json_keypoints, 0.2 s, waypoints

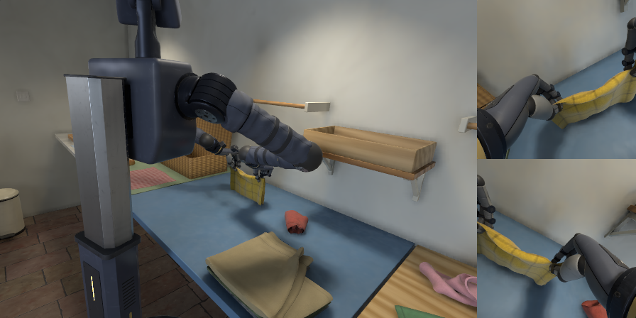R 565 -136 135, 31 12 -94, 92 -27 27, 0, tips 15 36 124, 17 50 125, 6 45 63, -10 43 56, -21 42 51. L 614 32 136, 20 -28 -94, -92 27 -28, 0, tips 16 -42 123, 22 -56 126, 4 -54 124, -13 -51 120, -27 -54 109. Base. Camera -486 -649 556, 82 50 -27, 53 -84 5
{"right": {"points": [527.9, -150.5, 247.9, 556.2, -132.8, 132.2, 574.7, -138.2, 137.7], "thumb": [15.4, 36.3, 123.7], "index": [16.9, 50.0, 124.8], "middle": [6.4, 45.2, 63.1], "ring": [-9.8, 42.6, 56.1], "little": [-21.5, 41.6, 50.8]}, "left": {"points": [590.1, 65.6, 248.5, 604.7, 34.9, 133.0, 623.2, 29.5, 138.5], "thumb": [15.8, -42.2, 123.2], "index": [22.2, -55.6, 125.7], "middle": [3.5, -54.5, 124.1], "ring": [-12.6, -51.0, 120.2], "little": [-26.9, -53.5, 109.2]}, "base": [0.0, 0.0, 0.000]}

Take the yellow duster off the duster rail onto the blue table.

{"right": {"points": [509.1, -144.5, 238.9, 539.0, -127.4, 123.5, 557.5, -132.8, 129.2], "thumb": [17.6, 56.0, 115.8], "index": [20.6, 31.5, 115.8], "middle": [6.5, 45.2, 63.0], "ring": [-9.9, 42.8, 55.9], "little": [-21.1, 41.7, 50.8]}, "left": {"points": [571.7, 71.4, 240.0, 588.2, 40.1, 124.9, 606.5, 34.8, 130.7], "thumb": [17.3, -60.0, 115.3], "index": [20.5, -43.0, 120.7], "middle": [4.1, -50.9, 122.4], "ring": [-12.6, -50.8, 120.1], "little": [-27.1, -54.3, 109.2]}}
